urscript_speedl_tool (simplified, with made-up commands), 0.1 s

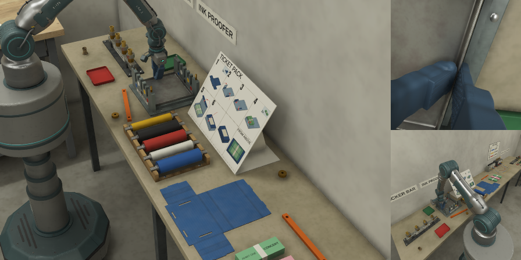R -182 1291 2047, -3 100 6, -44 -7 90, 2. Base. Camera 1324, 0 61 79, 100 1 0

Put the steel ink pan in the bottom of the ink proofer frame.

speedl(in_tool([0.000, 0.000, 0.000, 0.00, 0.00, 0.00]), a=5)
rq_move(207)
set_base([0.000, 0.000, 0.00])
